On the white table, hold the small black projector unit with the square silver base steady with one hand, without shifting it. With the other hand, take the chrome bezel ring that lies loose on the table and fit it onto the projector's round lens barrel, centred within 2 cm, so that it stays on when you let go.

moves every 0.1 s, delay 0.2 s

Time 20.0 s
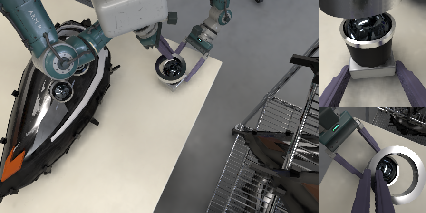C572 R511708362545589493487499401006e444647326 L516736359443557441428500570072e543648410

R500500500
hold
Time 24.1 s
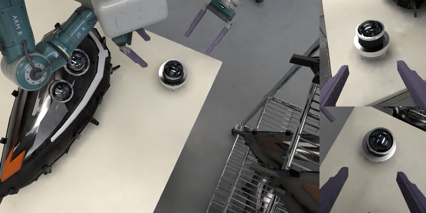C572 R492702361545589496491500400080e430644320 L532716375443558441428500570080e555629427

hold
hold
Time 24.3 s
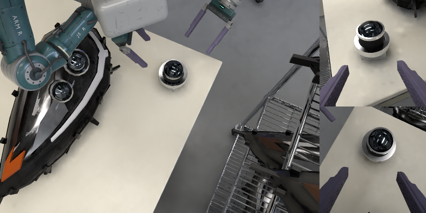C572 R492702361545589496491500400080e430644320 L532716375443558441428500570080e555629427

hold
hold
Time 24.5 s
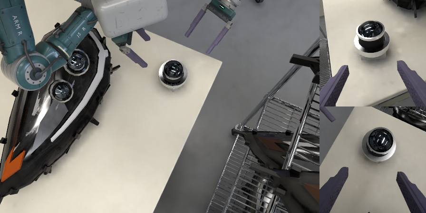C572 R492702361545589496491500400080e430644320 L532716375443557441428500570080e555629427

hold
hold
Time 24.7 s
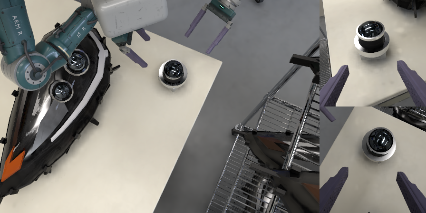C572 R492702361545589496491500400080e430644320 L532716375443557441428500570080e555629427

hold
hold
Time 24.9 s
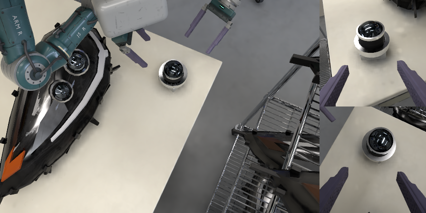C572 R492702361545589496491500400080e430644320 L532716375443557441428500570080e555629427

done
